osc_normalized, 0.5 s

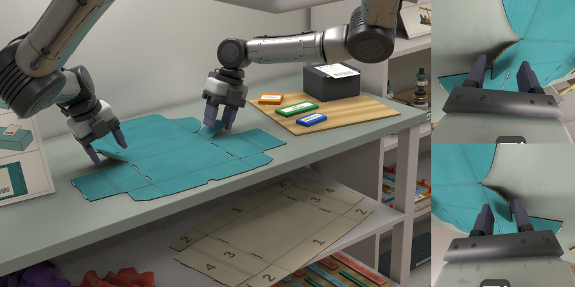R 483 -123 31, 2 35 -94, -6 -94 -35, 39. L 503 163 34, -2 -34 -94, -6 -94 34, 58. Base. Camera -766 697 603, 77 -50 -39, -56 -83 -5

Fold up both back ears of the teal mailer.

[0.019, 0.305, 0.192, 0.175, -0.014, 0.000, 0.16, -0.019, -0.295, 0.196, -0.169, 0.000, 0.003, -0.24, 0.000, 0.000, 0.000]
